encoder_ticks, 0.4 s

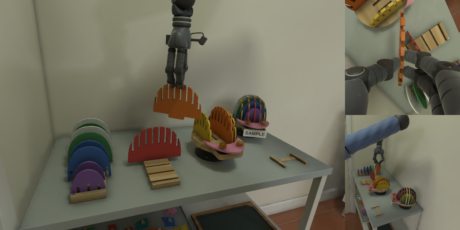R joints 122 30 -120 110 -69 21 55, 729 -130 1092, 1 0 -100, -37 93 0, 0, tips 0 -13 176, 15 10 178, -15 10 177. Torso joints 716. Camera 266 432 1216, 62 -72 -32, -75 -66 5
3439,2384,686,3294,1265,2289,2674,0,0,-13,176,15,10,178,-15,10,177,716

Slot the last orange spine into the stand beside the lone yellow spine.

3515,2435,664,3358,1222,2332,2997,0,0,9,165,15,-7,170,-15,-7,170,715
